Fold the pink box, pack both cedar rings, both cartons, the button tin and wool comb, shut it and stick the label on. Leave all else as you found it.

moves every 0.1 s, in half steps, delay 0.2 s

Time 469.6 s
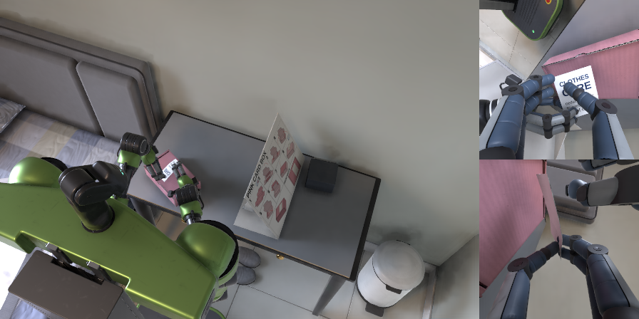C557 R441870484462518591465407504000t500494644i512506646m488505645e480841351 L424867473533591477480531593014t500516645i512485647m488485647e386841392

R502526496 L505516498
R504522493 L505516498
R507520492 L505516498
R509516491 L505518496
R509516491 L505518496
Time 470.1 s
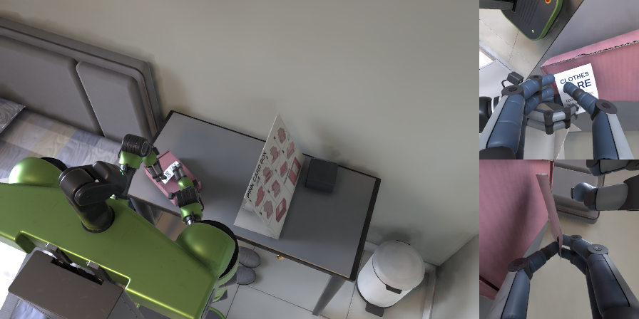C557 R442874484463518591465407504000t500494644i512506646m488505645e480841351 L425870473533591477480531593014t500516645i512485647m488485647e386842392

R509516491 L504518497500502500500
R508516493 L505516498
R506512494 L504512497
hold
hold
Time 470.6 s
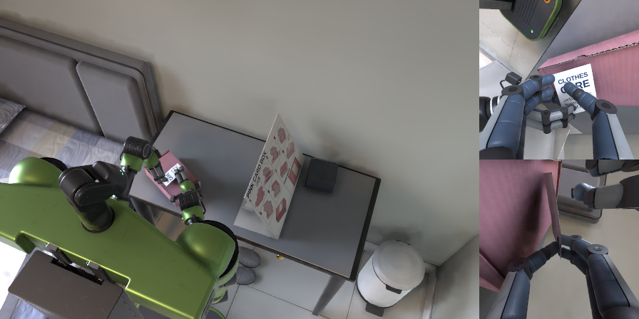C557 R443878483463518591465407504000t500494644i512506646m488505645e480842349 L426874473533591476481531593014t500516645i512485647m488485647e386842391

hold
R497498496t500518491i500483491m500481489 L499510497
R497500494t500512495i500487494m500485492 L498522495
R495500493t500509497i500490495m500488494 L498534495
R496500491t500507498i500492496m500490495 L499534493
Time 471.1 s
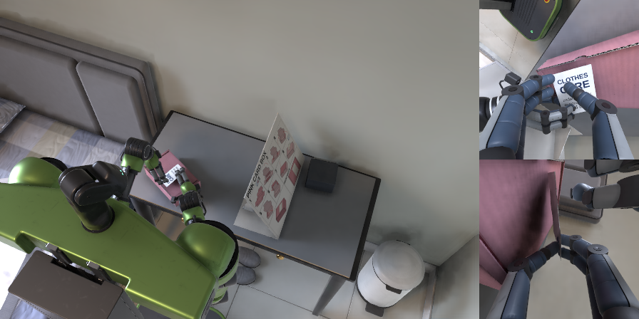C557 R444879482463518591465407504000t500494644i512506646m488505645e480842349 L426875473533591476481531593014t500516645i512485647m488485647e386842390

Rt500506498i500493497m500491495 L498526495
R498500495t500505498i500494497m500492496
Ri500495497m500493496
Rt500504498m500494497
hold
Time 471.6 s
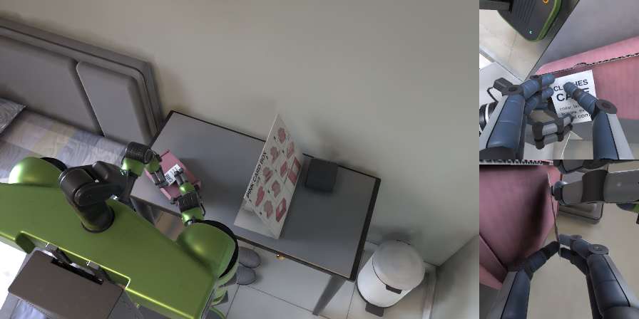C557 R443880481463518591465407504000t500493645i512506646m488505645e480842348 L426881472533591476481531593014t500516645i512485647m488485647e385842388

Rt500504499i500495498
Rt500503499m500495498 L501502498
L503506499
Ri500495498 L504512500
L506516501
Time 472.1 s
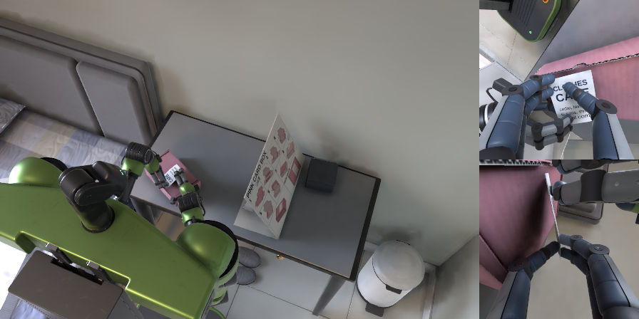C557 R443880481463518591464407504000t500493645i512507646m488506646e480842348 L426881472533591476481531593014t500516645i512485647m488485647e385842388

L506516501
L506516501
Ri500496498 L504514500
hold
hold
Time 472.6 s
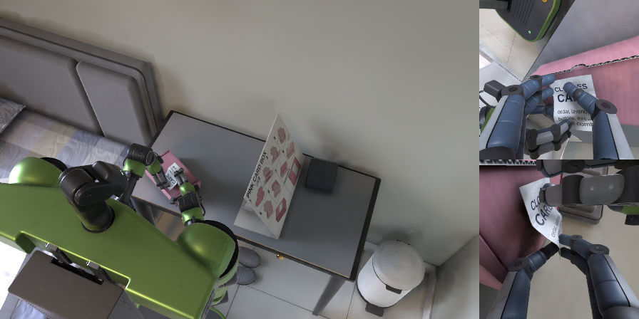C557 R443880481463519591464407504000t500493645i512506646m488506646e480842348 L427885473533591476481531593013t500515645i512485647m488485647e385842388

Lt500503501
hold
Lt500504502
L501504498t500505502
L501506498
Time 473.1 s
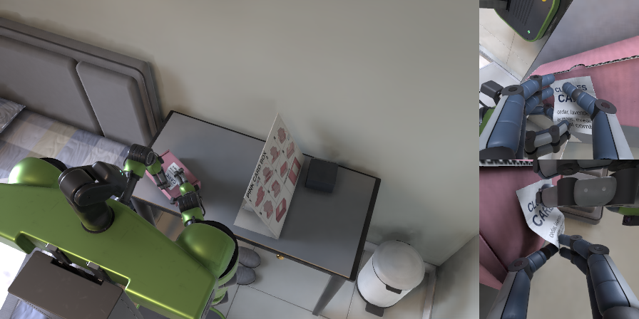C557 R443880481462519591464407504000t500493645i512506646m488506646e480842349 L427885473533591476481531593011t500514644i512485647m488485647e385842389

L501510498t500506502
L501512498
Ri500498500m500494497 Lt500508503
L500512496
Lt500510504
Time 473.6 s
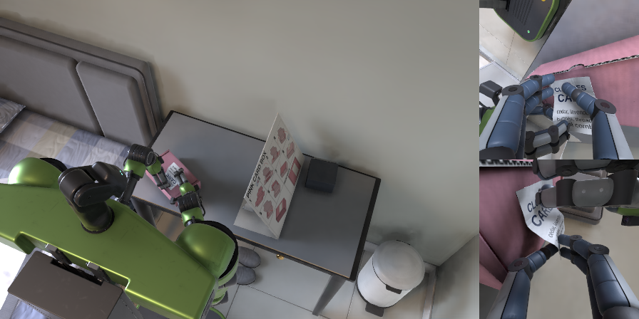C557 R443880481462519591464407504000t500493645i512506646m488507646e480842349 L427885473533592477481531593010t500512644i512485647m488485647e385842389

Lt500511504
L501512494t500512504
L501514494t500513505
Lt500514505
hold
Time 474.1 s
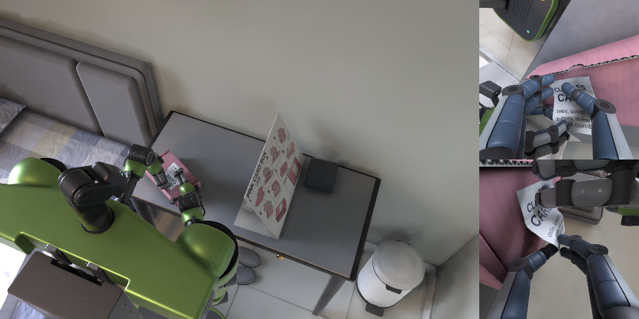C557 R443880481462519591464407504000t500492645i512506646m488507646e480842349 L427885473533592477481530593010t500512644i512485647m488485647e385842389

Lt500515505
Lt500516505
Lt500517505
Lt500518505
L500514496t500519506
hold
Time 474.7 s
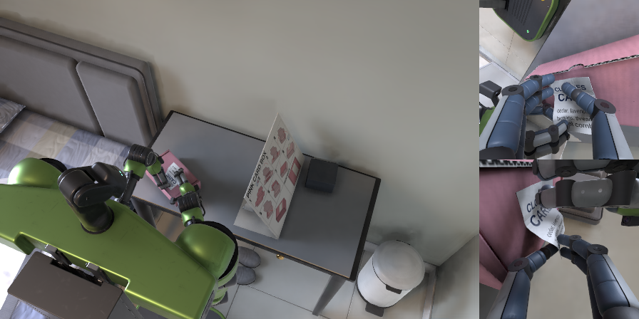C557 R443880481462519591464407504000t500492645i512505646m488507646e480842349 L427885473533592477481530593010t500512644i512485647m488485647e385842389

L500514496t500520506
R501498498t500502499i500500499m500496498 Lt500520505
R501496498t500500499i500499500m500499500 Lt500521505
R503492499t500498500i500502500m500502500 L500514496t500521505
R503492499t500497500i500503500m500503500 Lt500522505
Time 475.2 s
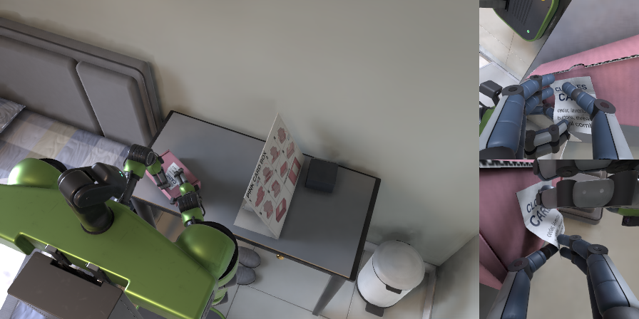C557 R443880481462519591464407504000t500492645i512505646m488507646e480842349 L427885473533592477481530593011t500513645i512485647m488485647e385842389

R506492501t500497500i500505500m500504500 Lt500522505
R510492503t500493500i500509501m500508500 Lt500522505
R515494506t500493499m500506500 L499514497t500522505
R521496507t500494499i500506500 Lt500522505
R527500508i500503500 L499514497t500522505
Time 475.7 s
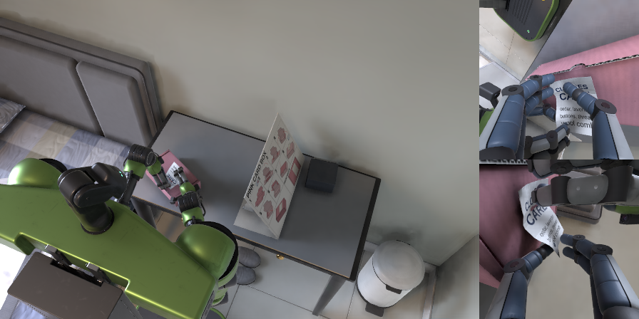C557 R443878481463518591465407504011t500484646i512512646m488514646e480842349 L427885473533591477481530593013t500515645i512485647m488485647e385842389

R532502508
R538502510t500498499 L497516496t500520504
R544502511 L500516496
R540502511 L500516496t500516503
R526502507t500498500 Lt500515503
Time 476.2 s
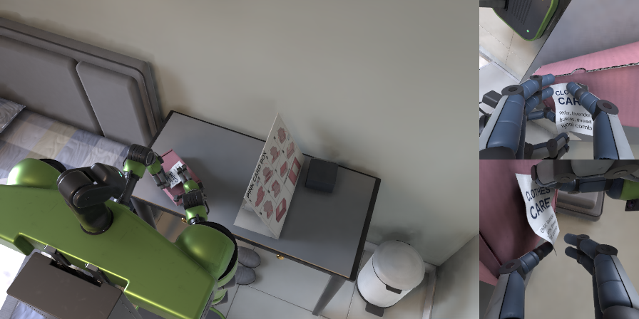C557 R448877483463519591465407505016t500482645i512516647m488516646e481841349 L427884473533592478481530594018t500520647i512485647m488485647e385842389

Lt500514502
Rt500499501 L500514496t500513502
R502500501 Lt500512502
Rt500500501 Lt500511503
Lt500510503
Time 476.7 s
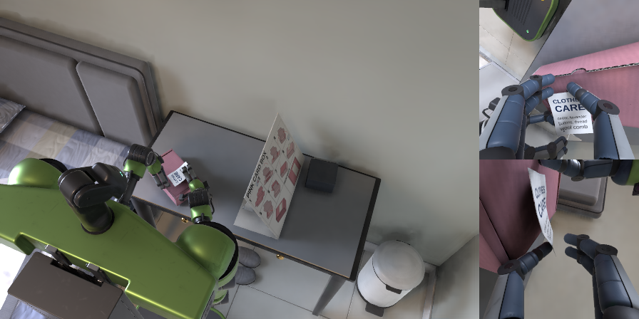C557 R452877484463519591465407505018t500481645i512516647m488516646e482842350 L427884473533592478481530594018t500520646i512485647m488485647e385842389

Lt500509503
R500494500t500501500 L500504496
R498486499 L500490496t500508502
R496478500t500501500 L499478497t500507502
R492474498t500501500 L497466501t500505501
R486476497 L494458503498502499500t500497499
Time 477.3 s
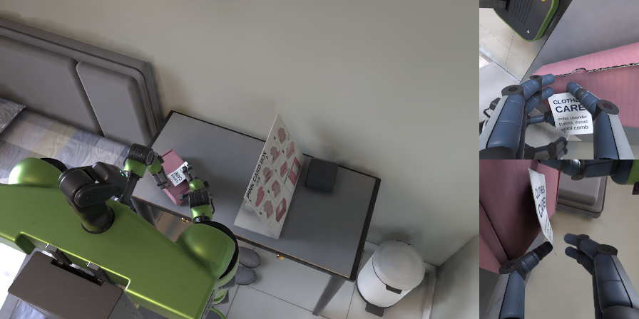C557 R452877484463518591465407504017t500481646i512516647m488516646e482842349 L427884473533592477481530593019t500521647i512485647m488485647e385842389

R481482494t500501500 L491456504498504499500t500492498
R477486492 L491456504t500491498
R475492491 L491458504497506501500t500494498
R481498494 L493468505
R489500496
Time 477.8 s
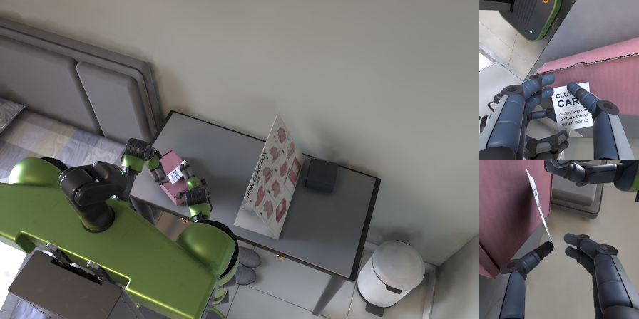C557 R449873484463518591465407504016t500483646i512516647m488516646e481842349 L426877474533591475482532593017t500519647i512485647m488485647e386842391

R495500497
hold
hold
R499500497 L505504503506504510500
R496502498 L510510508513508521500
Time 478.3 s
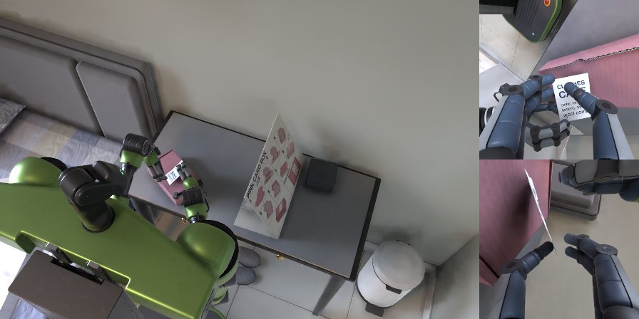C557 R447873483463518591465407504016t500483646i512516647m488516646e481842349 L425873475532591474484532593014t500516645i512485647m488485647e386841393

Rt500499500 L516514513519512529500
R496502500 L515516515521514532500
R496502500 L516516516521516532500
R496504500 L515516515521516532500
L516518516521514532500
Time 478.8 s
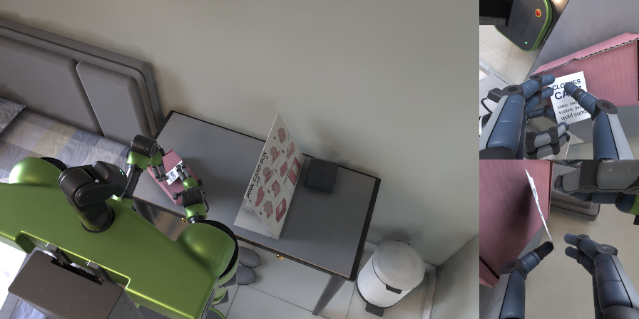C557 R446873483463518591465407504016t500482646i512516647m488516646e481842349 L426875476521595479485525596014t500516645i512485647m488485647e388841394

R496502500 L515518515519514531500
L512518511514510524500
R498500499 L506520506
R500504500494502503500 L504520502
R502510501484504507500t500501500 L500520500
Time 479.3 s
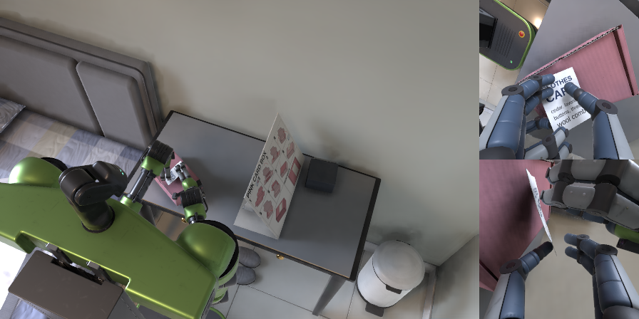C557 R446874483463518591465407504017t500482646i512516647m488516646e481842349 L429879481496600492492508599014t500516645i512485647m488485647e391841394

R501514503476504510500 L502520501
R501516503474504511500 L501522498
R501516503474504511500 L503522499
R501514503475506509500 L503520499
R502510501483504506500
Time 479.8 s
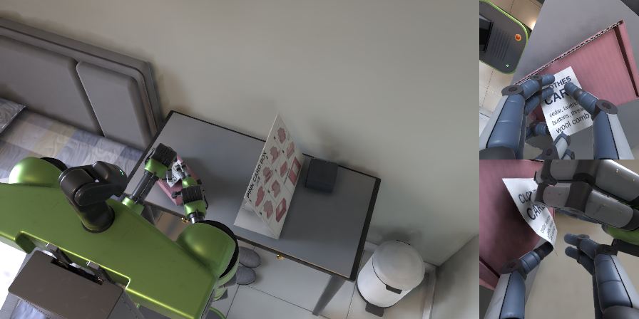C557 R446876484464526589469406514016t500483646i512516647m488516646e480841352 L429883481493600493493506600014t500516645i512485647m488485647e391841394

R500504500489502503500
hold
Rt500499500
R501500498
hold
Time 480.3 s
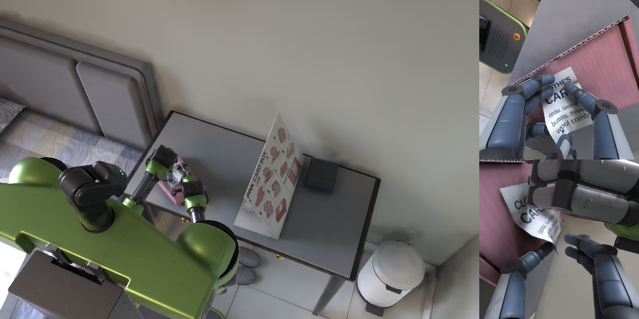C557 R446878484464534587473407526016t500483646i512516647m488516646e479840356 L429886481494600494493506600014t500516645i512485647m488485647e391841394

hold
Lt500501501
R500502500
hold
hold
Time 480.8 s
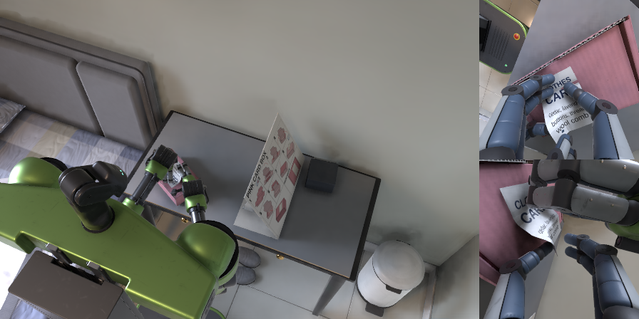C557 R446878484464535587473407526017t500482646i512516647m488516646e479840356 L429886481494600494493506600014t500516645i512485647m488485647e391841394

Lt500501501
R501498498
hold
L499504497
Rt500500499 Lt500502501
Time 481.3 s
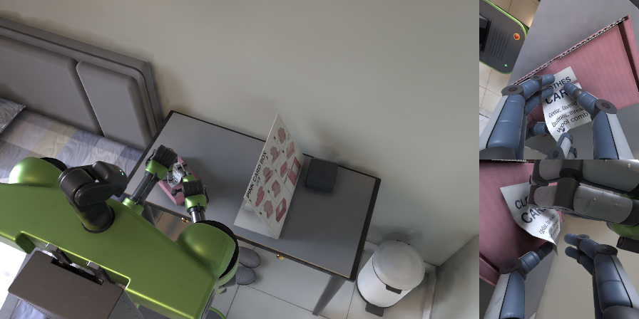C557 R446879485464535587473407526017t500482646i512516647m488516646e479840356 L429885481494600494493506600013t500515645i512485647m488485647e391841394

L499506497
Rt500501500 L499510497
L499516497
L499522497
L500524496
